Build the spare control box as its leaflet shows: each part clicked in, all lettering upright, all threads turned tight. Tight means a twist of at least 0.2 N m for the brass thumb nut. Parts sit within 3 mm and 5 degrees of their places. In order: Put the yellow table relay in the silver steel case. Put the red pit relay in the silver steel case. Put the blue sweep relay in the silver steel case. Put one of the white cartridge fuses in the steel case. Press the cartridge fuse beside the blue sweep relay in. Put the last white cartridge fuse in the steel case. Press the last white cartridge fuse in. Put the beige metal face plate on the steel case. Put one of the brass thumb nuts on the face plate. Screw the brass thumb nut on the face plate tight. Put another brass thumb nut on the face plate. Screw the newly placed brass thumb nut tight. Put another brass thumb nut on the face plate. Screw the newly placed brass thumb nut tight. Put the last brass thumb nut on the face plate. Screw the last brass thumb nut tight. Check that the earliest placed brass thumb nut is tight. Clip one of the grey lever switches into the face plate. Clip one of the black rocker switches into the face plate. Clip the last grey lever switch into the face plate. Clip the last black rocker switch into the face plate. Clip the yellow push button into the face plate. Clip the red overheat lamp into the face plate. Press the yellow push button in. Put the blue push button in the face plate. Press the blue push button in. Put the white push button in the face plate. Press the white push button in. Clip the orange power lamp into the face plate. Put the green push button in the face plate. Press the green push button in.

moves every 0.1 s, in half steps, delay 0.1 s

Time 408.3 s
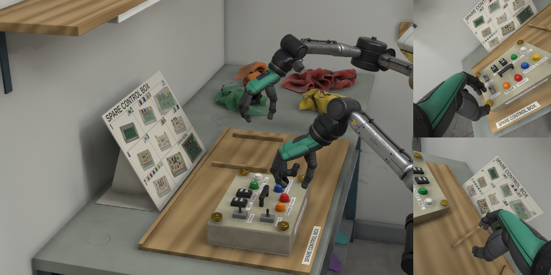C523 R535674714500600500402500482050t515514624i524579625m506579625r490540566l479539559e625645769 L547674605500600500595500469030t515476624i524431626m506431625r490460566l479461559e621663541

R531492524500510500500 L491472487t500513500i500487500m500487500
R557484542500518500500 L484452481t500512500i500488500m500488500
R577478558500524500500e569486550 L478440474
R591476568500528500500 L478438472
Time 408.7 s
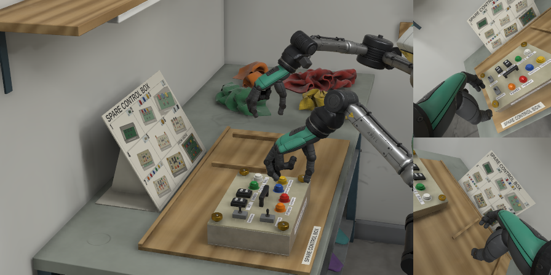C523 R544671721500600500400500492059t515510624i524584625m506584625r490540566l479539559e631645774 L544666602500600501595500469057t515489624i524417626m506417625r490460566l479461559e619661541

R598474572500532500500 L481444475
R598474574500532498500 L486460482
R596474573500530498500 L490474490
R586478565500528498500 L495488495
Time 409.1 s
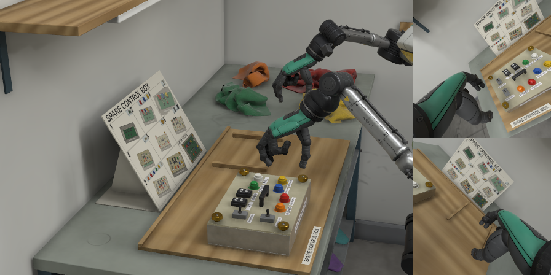C523 R565666736499600500401499515060t515510624i524584625m506584625r490540566l479539559e650644784 L540656597500600501595500469060t515491624i524416626m506416625r490460566l479461559e615656542

R572480553500524498500
R550486537502516498500
R531490522502510498500
R514496509
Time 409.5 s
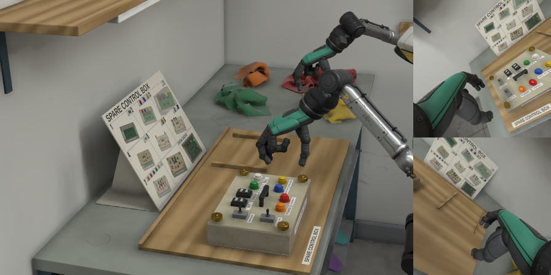C523 R579663746499600500405499530060t515510624i524584625m506584625r490540566l479539559e665645788 L540655597500600501595500469060t515491624i524416626m506416625r490460566l479461559e614655542

R503498504
hold
hold
hold
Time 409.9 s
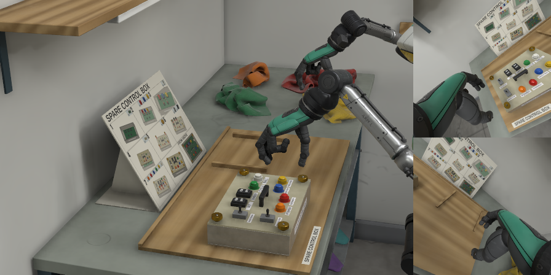C523 R580663747500600500405500531060t515510624i524584625m506584625r490540566l479539559e666645788 L540655597500600500595500469060t515491624i524416626m506416625r490460566l479461559e614655542

hold
hold
hold
hold
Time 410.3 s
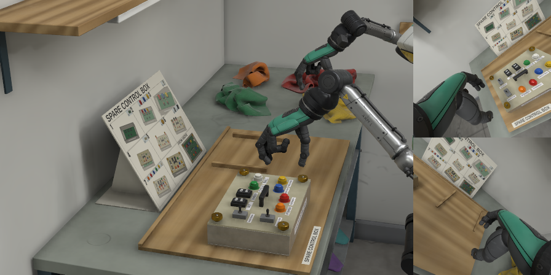C523 R580662747500600500405500531060t515510624i524584625m506584625r490540566l479539559e666645788 L540655597500600500595500469060t515491624i524416626m506416625r490460566l479461559e614655542

hold
hold
hold
hold
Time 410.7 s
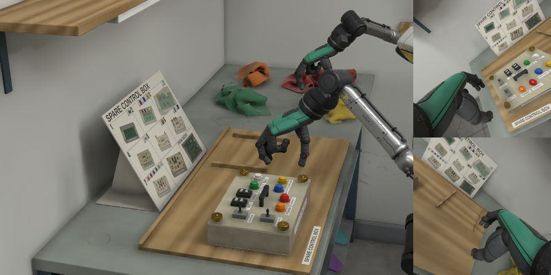C523 R580662747500600500405500531060t515510624i524584625m506584625r490540566l479539559e666645788 L540655597500600500595500469060t515491624i524416626m506416625r490460566l479461559e614655542

done
